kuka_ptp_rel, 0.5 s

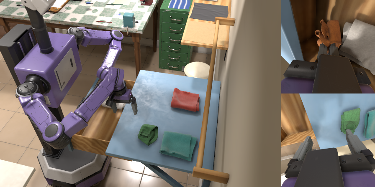R joints 86 43 111 108 -46 -132 22, 493 -152 911, 14 0 -99, 99 -2 14, 94. L joints 57 50 91 137 -115 -119 38, 402 151 709, 54 16 -82, -84 1 -55, 10. Torso joints 600. Base. Camera 808 -971 1865, -20 69 -70, 97 25 -3

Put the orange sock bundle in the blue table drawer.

R: PTP_REL {A1 0.09, A2 0.00, A3 -0.01, A4 -0.02, A5 0.11, A6 -0.05, A7 0.03}
L: PTP_REL {A1 -1.82, A2 -2.25, A3 -3.74, A4 -4.74, A5 -13.31, A6 4.18, A7 0.25}
L: GRIP(8.0)
